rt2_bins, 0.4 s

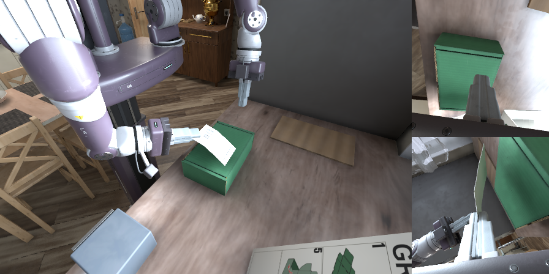R 361 -88 160, 60 77 -20, -26 -4 -96, 0. L 419 103 180, 10 -25 -96, 100 2 9, 0. Base. Camera 594 -407 497, -40 64 -66, 86 52 -2

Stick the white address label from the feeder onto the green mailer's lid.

0 136 147 129 129 131 129 254 128 129 128 128 128 128 254 128 128 128
